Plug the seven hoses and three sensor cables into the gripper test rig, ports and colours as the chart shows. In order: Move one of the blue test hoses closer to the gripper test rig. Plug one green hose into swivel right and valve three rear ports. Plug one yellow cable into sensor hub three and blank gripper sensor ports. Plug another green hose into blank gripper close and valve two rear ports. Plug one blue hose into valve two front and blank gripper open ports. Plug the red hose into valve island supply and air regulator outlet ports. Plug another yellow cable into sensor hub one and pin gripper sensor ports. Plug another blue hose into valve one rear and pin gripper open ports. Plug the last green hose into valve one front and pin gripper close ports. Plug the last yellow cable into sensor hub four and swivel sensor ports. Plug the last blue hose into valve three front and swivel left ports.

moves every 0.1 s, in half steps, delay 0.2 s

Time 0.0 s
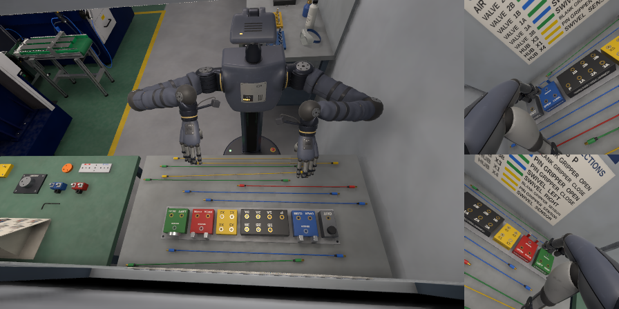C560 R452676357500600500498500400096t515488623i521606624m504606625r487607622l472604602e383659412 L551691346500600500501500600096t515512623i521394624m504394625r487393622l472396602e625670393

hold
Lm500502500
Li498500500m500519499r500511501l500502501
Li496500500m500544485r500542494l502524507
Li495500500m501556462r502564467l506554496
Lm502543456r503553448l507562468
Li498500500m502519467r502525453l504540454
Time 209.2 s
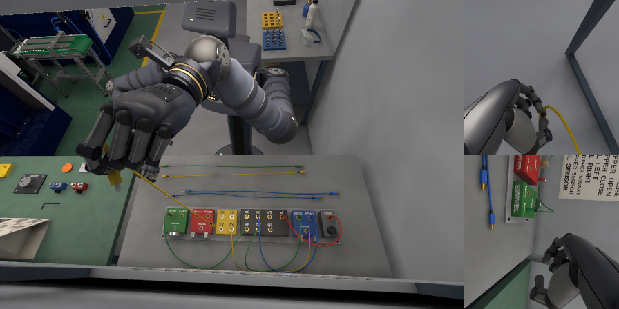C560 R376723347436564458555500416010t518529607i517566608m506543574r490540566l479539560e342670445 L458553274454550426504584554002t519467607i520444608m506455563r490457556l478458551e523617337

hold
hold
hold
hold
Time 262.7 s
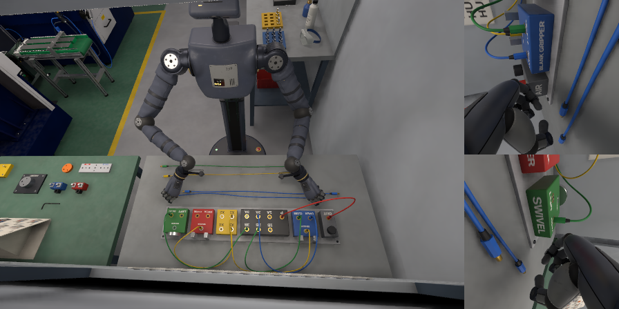C560 R395752336427568499502500400010t518529606i517565608m506543574r490541566l479539560e372697412 L587752329580561497504500600009t518470606i518436608m506457575r490460566l479461559e575715431

R500530500 L500528500
R500520500 L500520500
R500508500 L500510500
R500502500
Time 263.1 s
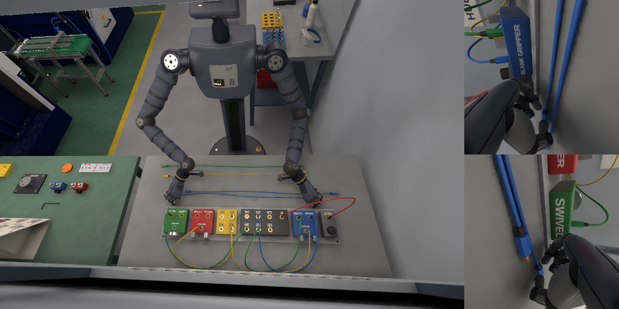C560 R395761335427568494509500400010t518529606i517565608m506543574r490541566l479539560e372699415 L586760329580560497505500600009t518470606i518436608m506457575r490460566l479461559e572717431

hold
Rt500504500i501495499 Lt500496500i500504500
Rt500505500i501494499 Lt500495500i500505500
Li501505500
Ri500495500 Li501505500
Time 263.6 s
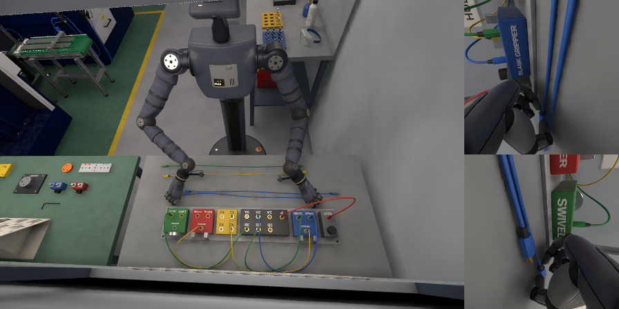C560 R395761335427568493509500400009t517529606i518564608m506543574r490541566l479539560e372700415 L586761329580561496505500600008t517470606i518437608m506457575r490460566l479461559e572717431

Ri500495500 Li501505500
Rt500497500i500499500 Lt501500499i501504498m500500499
Rt501505497i501494496m500500499r500500499l500500499 Lt502490495i502511494m500500497r500500497l500500498
Rt502513493i503488492m500500497r500500497l500500497 Lt502482490i503517488
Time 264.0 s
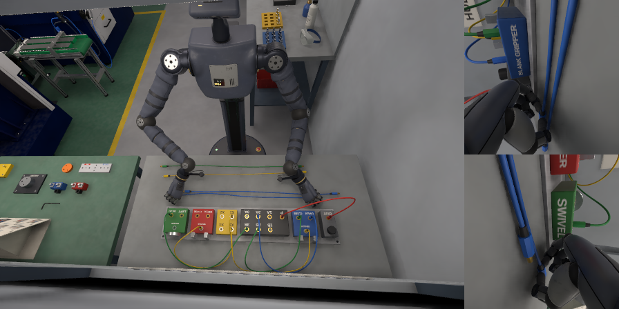C560 R395761335427568493509500400002t517534606i518559608m506543574r490541566l479539560e372700415 L586761329580561496505500600002t517466607i519442609m506457575r490460566l479461559e572717431

Rt503519489i504484489 L500502500t503480488i504518487m500500497r500500497l500500497
Rt502515492i502486491m500500497r500500497l501500497 Li503519487m500500497r500500497
R503508501t502516491i500485490m500500497r500500497l501501497 L499504498t503480488m500500497r500500497l501499498
R499504498t502515491i502486491m500500497 Lm500500497r500500497l501499498
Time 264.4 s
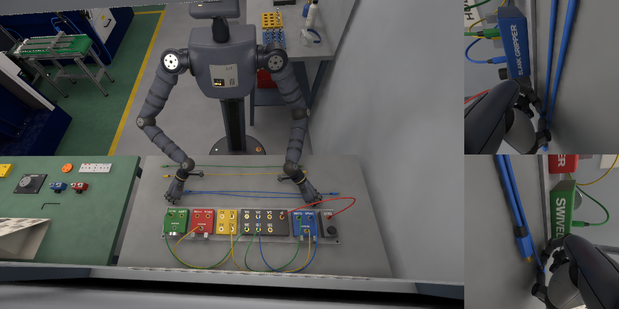C560 R394760335427568493508499400001t518535605i522557607m506543572r490541563l479539557e372699415 L586761329580561496505500600001t517466606i519443608m506457572r490460563l479460557e572717431

Rt502516491i503485491m500500497r500500497l500500498 L500504500m500500497r500500497l501499498
Rt502516490i503484490m500500497r500500497l500500498
Rm500500497l500500498 Li504520486m500500497r500499497l500500498
R500500500m500500497r500501497l500501498 L500500500500500500500
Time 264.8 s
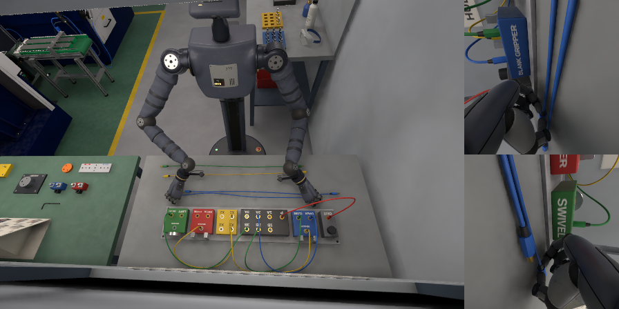C560 R395761336427568493509500400001t518534606i519558607m506543568r490541560l479540555e372700415 L586761329580560496505500600001t517466606i519443608m506457568r490460560l479459554e572717431

R502482499 L500482500m500500497l499500498
R503458497499500498500i502484489m500501498l500501499e486482494 L497458499498500501500e516490499
R506440494495506491500t502512493i501487492m500501498r499501499l500501499e485476492 L492440494495496510500t502479487m500499498r499499499l500499499
R510436493490512482500t501508496i500491495m500501498r499501498l500501499 L485436492491490518500
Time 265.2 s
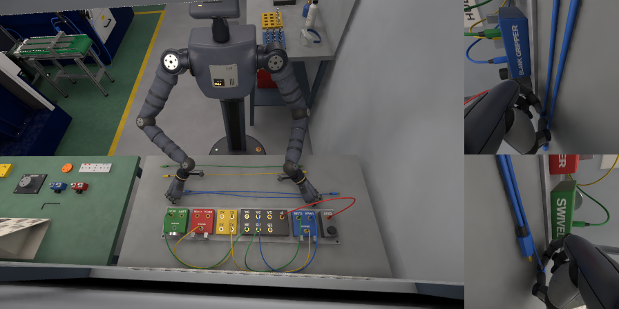C560 R395760336427569494509500400001t518535606i520558607m506543565r490541557l479540552e372699415 L586759329579561496505500600001t518466607i519443609m506456565r491459557l479459552e572717431

R513438488488516475500t501505497i499493496m500501498l500501499 L482438489486486523500
R514442485487518473500m500501499r500501499 L481442485486484528500r500499499
R516444484485518473500 L481444485486482530500
R516446484485518471500 L479446486486482530500
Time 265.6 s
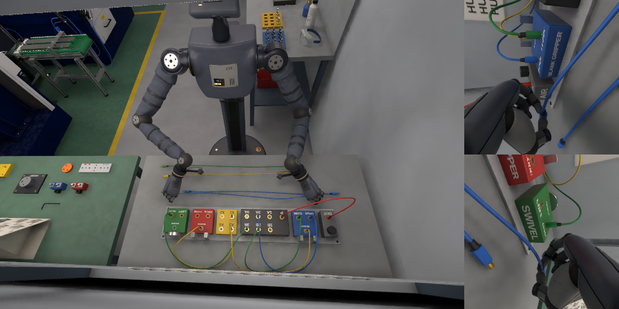C560 R397747334436577494501493400002t518534606i518558608m506545562r490542555l478542551e369695414 L583746328572569496498507600002t518466607i518443609m506456563r490458557l478459551e573716430

R516448484485518471500 L479446488486484528500
R515448487485518471500 L479446488486484528500
R515446487485518471500e499494492 L481446487486484528500
R514446485485518471500e501494489 L481448487486484528500
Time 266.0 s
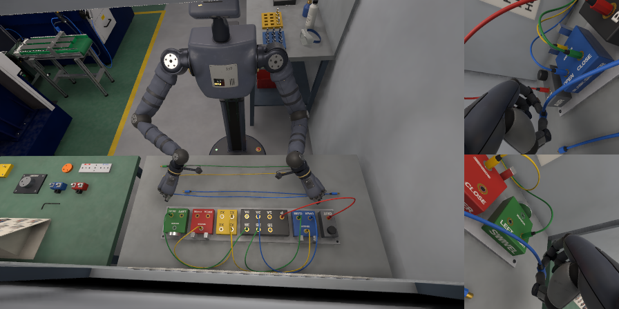C560 R401736330451587492486484402002t518534606i518558607m506545562r490543555l478542551e369694414 L578736325557582497484515598002t518466607i518443609m506456563r490458556l478458551e569716425

R514446485485518471500e504498492 L481448487484482528500
R517448486485518471500e508500491 L481448487484482530500
R514450485485518473500e510500491 L481450487486484530500
R515454482485518471500e513502489 L478452484486484528500
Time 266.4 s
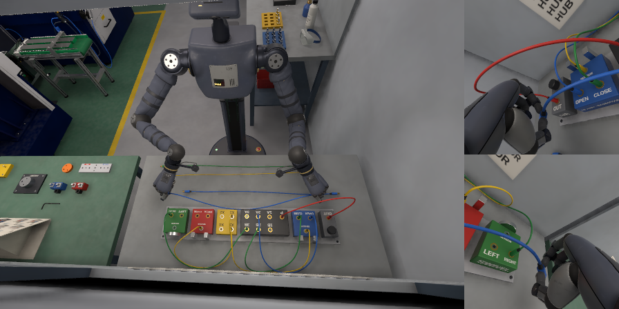C560 R406723327473595486466477409002t518534606i518558607m506545562r490543555l478542551e369694412 L573723321536593492466521592002t518466607i518443609m506456563r490458556l478458551e564716419

R516460478485518471500 L477458480486484528500
R517466474485518471500 L477464474486484528500
R519470467485518471500 L475470468486484528500
R518476463485518471500 L476476464484484528500
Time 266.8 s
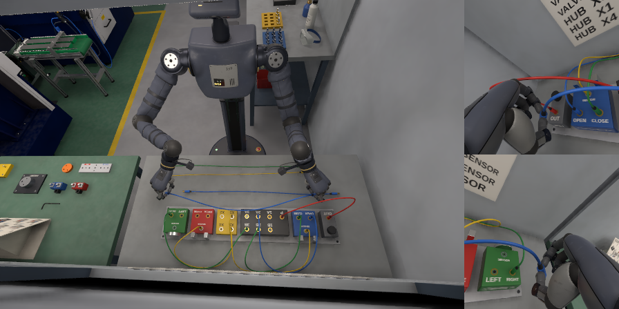C560 R410713322491597477449476418002t518534606i518558607m506545562r490543555l478542551e372694410 L567713317516597484450522584002t518466607i518443609m506456563r490458556l478458551e557715412

R517480461483518472500 L473480462484484528500
R519480460483518472500 L471482463486484530500e483486474
R519482460485518471500 L471480461486484528500e505482477
R520482458485518473500 L475480460484484528500e510482480
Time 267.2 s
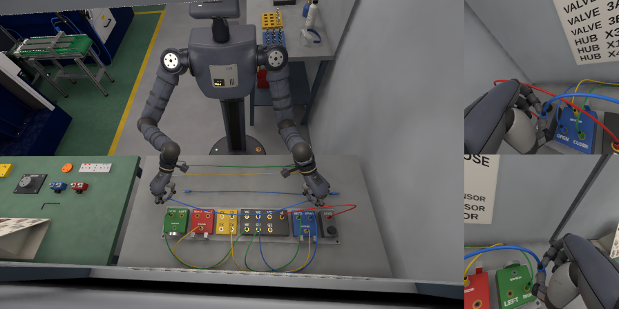C560 R414707314509593466433480429002t518534606i518558607m506545562r490543555l478542551e378697406 L561707309497596474436518574002t518466607i518443609m506456563r490458556l478458551e549713406

R520480458483520472500 L473482460484484530500e500484481
R521482462485518471500 L471484461484482528500e496484482
R525492467485518473500 L464492461485480526500e489488485
R531504473484518476500 L459504463487478525500e489490487
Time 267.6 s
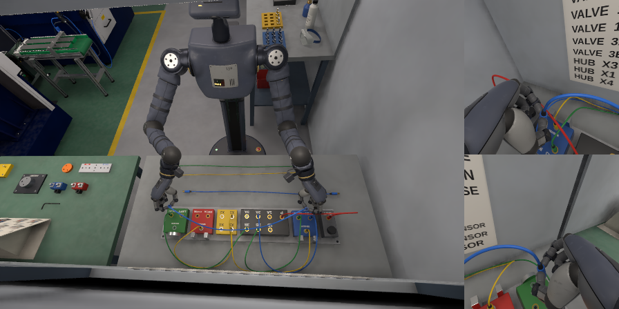C560 R419703304523585453420489441002t518534606i518558608m506545562r490543555l478542551e386699402 L554703300480590462424510564002t518466607i518443609m506456563r490458556l478458551e550709400

R541528491488516481500 L451526465487474519500e493494492
R551552509490512488500 L446550469489470512500e496496493
R556572524494510495500 L441570481493470504500e494496494
R554582531496508501500 L445578492496470499500e491494492
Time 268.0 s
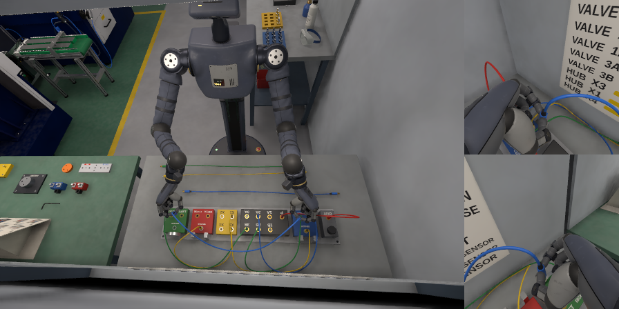C560 R427704298530575441412499453002t518534606i518558607m506545562r490543555l478542551e395702401 L544704291473581449413502549002t518466607i518443609m506456563r490458556l478458551e548706397

R546582532496506501500 L454576502497470499500e489494491
R538580528498504501500 L463572510498474501500e478500497
R533580523498504501500 L469572516498476501500e466510505
R526576521498504501500 L473566521498480501500
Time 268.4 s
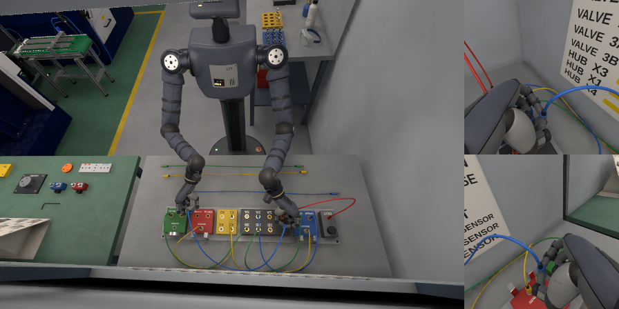C560 R437719303528572437409498458002t518534606i518558607m506545562r490543555l478542551e402711407 L534718288484579441405503530001t518466607i518443609m506456563r490458556l478458551e546705396

R515546514 L486540515500488500500
R506514505
L500500500
hold
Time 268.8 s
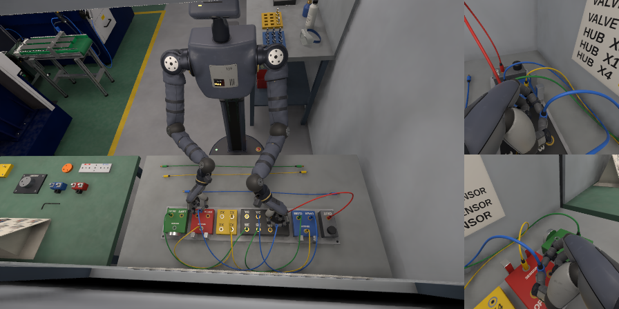C560 R444736308526571435408497461002t518534606i518558608m506545562r490543555l478542551e406716412 L528734291494578438401503513001t518466607i518443609m506456563r490458556l478458551e539708397

hold
hold
hold
hold
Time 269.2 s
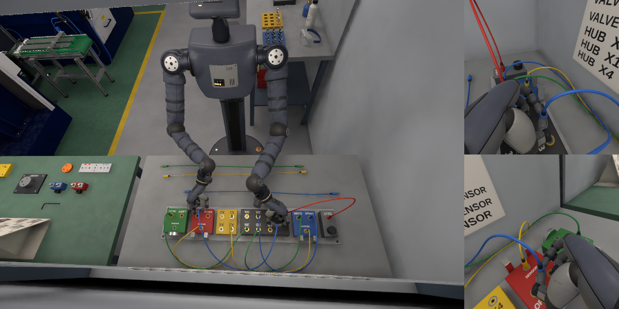C560 R444736308526571435408497461002t518534606i518558608m506545562r490543555l478542551e406716412 L528734291494579439401503513001t518466607i518443609m506456563r490458556l478458551e539707397

hold
R519516494e513496489 L482518495
R534532487501500502500 L465534490
R527532487 L472534490
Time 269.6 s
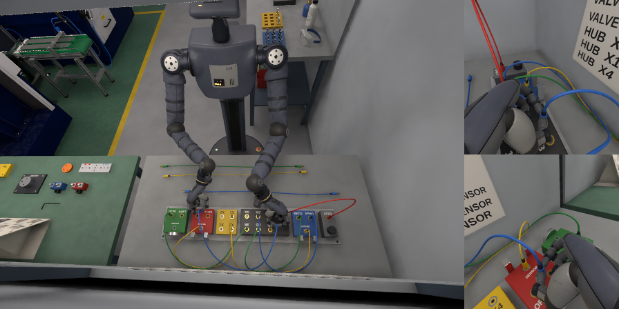C560 R444736308526571435408497461002t518534606i518558608m506545562r490543555l478542551e406716412 L528734291494579439401503513001t518466607i518443609m506456563r490458556l478458551e539707397

R513526494 L488526495
R506516500 L496518501
R501510504 L499510503
R499508503 L499506503
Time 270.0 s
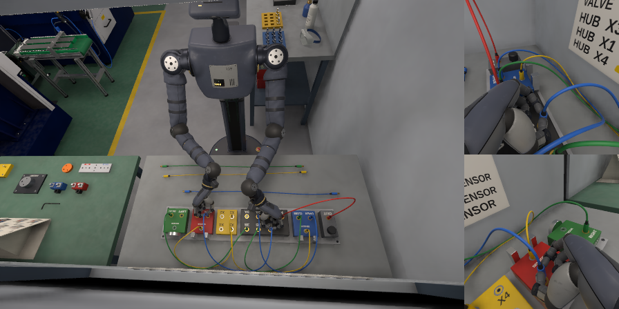C560 R449743305525572435408497461002t518534606i518558608m506545562r490543555l478542551e411715410 L523741289494579439401503513001t518466607i518443609m506456563r490458556l478458551e534706396

R498508501 L500508500
R499510498 L499508498500498500500t503484490i503514491m500499500r500499500
R499514498t499507496i502491494m500500501 L501504497
Rt498509495i502489493
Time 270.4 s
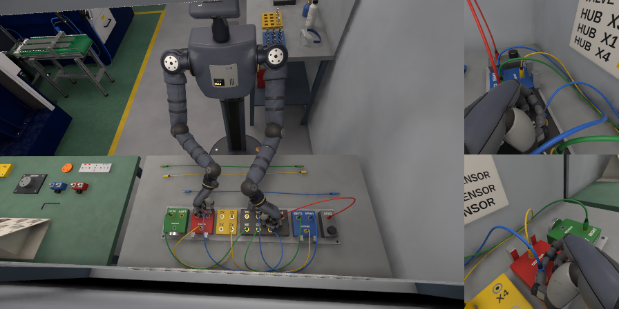C560 R449744306525572435408497461002t519534606i518558607m506545562r490543555l478542551e412715411 L523743289494579438401503513000t517460604i520450605m507456563r490458556l478458551e534707396

Rt499512494i503487492 Lt503483489i503515489
Rt499514492i503486490 Li504516489
Rt499516491i503484489 Lt503482489
R500500500500500500500
